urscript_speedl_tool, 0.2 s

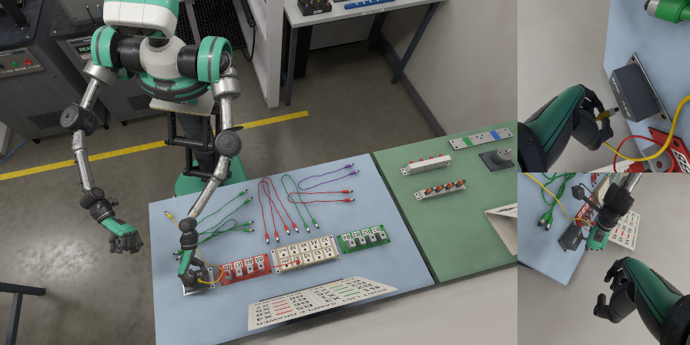R -480 949 196, -2 50 -87, 100 -1 -2, 14, tips 17 26 106, 17 67 108, 6 43 74, -10 40 66, -21 39 59. L -245 1083 121, 63 46 -63, 72 -5 69, 3, tips 20 -33 107, 18 -57 108, 7 -45 62, -10 -43 56, -22 -41 51. Base. Camera 2021, -3 88 47, 100 3 0

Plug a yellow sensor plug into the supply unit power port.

speedl(in_tool([0.000, 0.000, 0.000, 0.00, 0.00, 0.00]), a=5) # right
rq_move(218) # right
set_thumb([0.000, 0.000, 0.000]) # right
set_index([0.000, 0.000, 0.000]) # right
set_middle([0.000, 0.000, 0.000]) # right
set_ring([0.000, 0.000, 0.000]) # right
set_little([0.000, 0.000, 0.000]) # right
speedl(in_tool([0.012, 0.001, 0.014, -0.02, 0.01, 0.04]), a=5) # left
rq_move(255) # left
set_thumb([0.000, 0.000, 0.000]) # left
set_index([0.000, 0.000, 0.000]) # left
set_middle([0.000, 0.000, 0.000]) # left
set_ring([0.000, 0.000, 0.000]) # left
set_little([0.000, 0.000, 0.000]) # left
set_base([0.000, 0.000, 0.00])
